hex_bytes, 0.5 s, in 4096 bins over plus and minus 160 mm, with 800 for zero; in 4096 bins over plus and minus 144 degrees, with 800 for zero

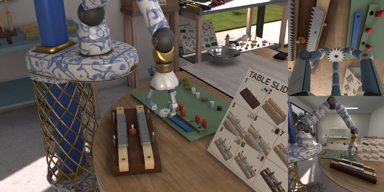R 49 562 1076, 0 100 0, 100 0 -3, 43, tips 0 -29 146, 24 15 146, -27 15 147. Base. Camera 1426, -2 42 91, 100 4 0

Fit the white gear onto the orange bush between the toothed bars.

62D35881D7FE7FB815CDB800800800800800800800800800800800800
